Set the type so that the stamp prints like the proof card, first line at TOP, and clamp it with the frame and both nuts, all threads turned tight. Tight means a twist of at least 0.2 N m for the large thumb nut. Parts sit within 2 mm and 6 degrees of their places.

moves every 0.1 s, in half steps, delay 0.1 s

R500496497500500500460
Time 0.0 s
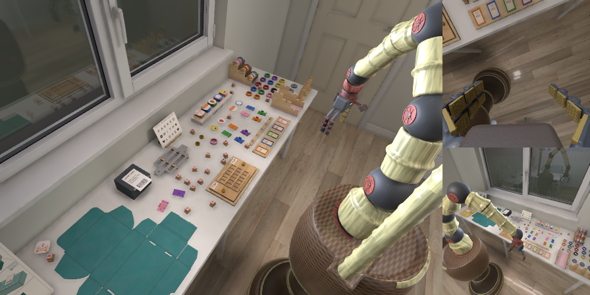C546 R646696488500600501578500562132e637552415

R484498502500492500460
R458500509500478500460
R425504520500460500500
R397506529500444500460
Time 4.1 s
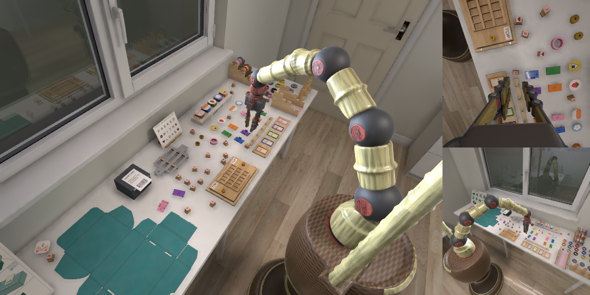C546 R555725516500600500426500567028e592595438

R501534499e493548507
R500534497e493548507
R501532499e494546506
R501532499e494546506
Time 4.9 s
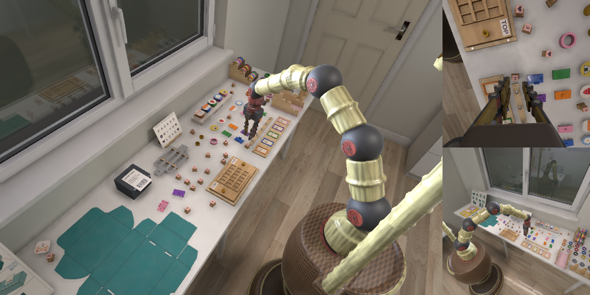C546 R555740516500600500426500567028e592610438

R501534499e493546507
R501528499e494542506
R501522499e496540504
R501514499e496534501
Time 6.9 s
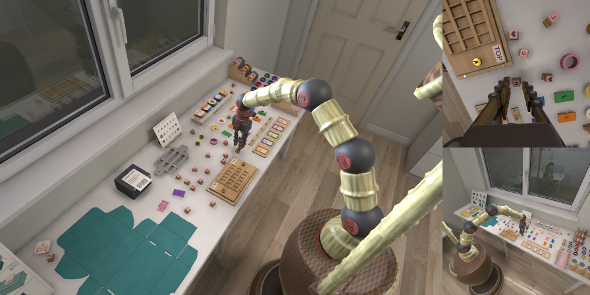C546 R542748505500600500430500571028e586617432

hold
hold
R503496497
hold
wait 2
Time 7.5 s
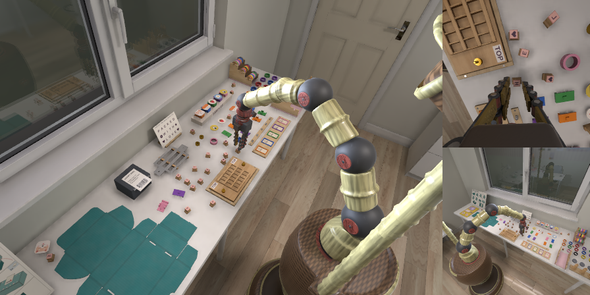C546 R542748505500600500430500571028e586617432

R501504501
R504510504
R504518501
R503518500
R501518499
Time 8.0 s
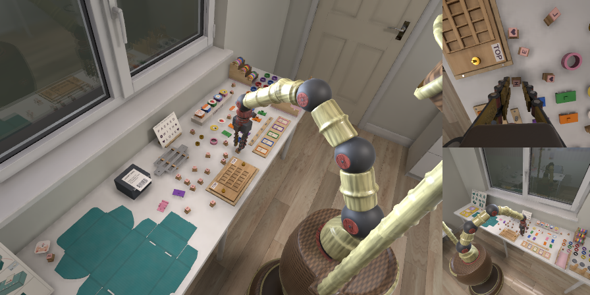C546 R542751506500600500430500571028e585619433

R501516499500500500485
R501512499
R501506499
hold
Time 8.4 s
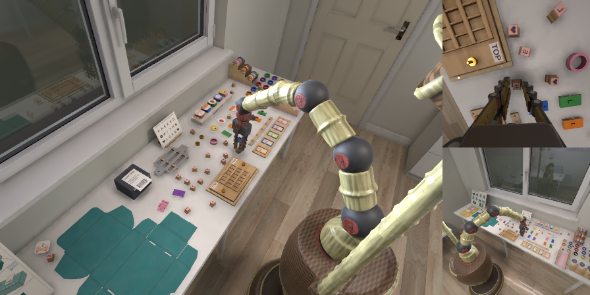C546 R542755506500600500430500571025e585621434

hold
hold
hold
R501496499500500500493
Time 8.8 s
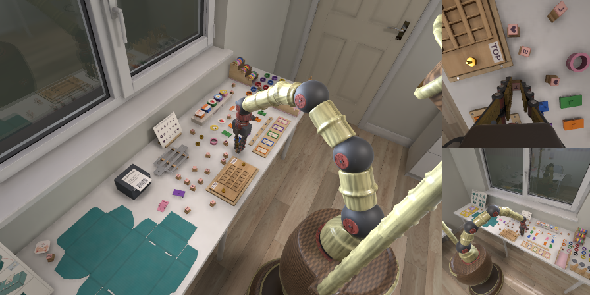C546 R543755506500600500430500571018e585621434

hold
hold
R500474500500498500504
R500448494
R494426466500496500500
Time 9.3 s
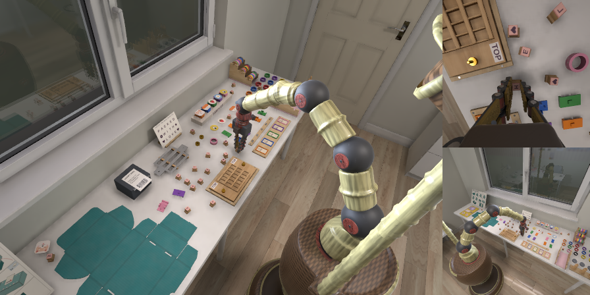C546 R542751506500600500429500571018e586618433

R489428428500492500500
R480446397500488500500
R476468377500486500500
R475488368497486500500
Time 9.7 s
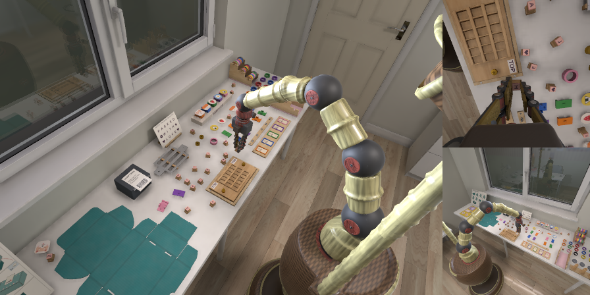C546 R539740490500600501425499566018e587608423

R475492368497484500500
R475496370497484500500
R476498375497484500500
R484508401497488500500
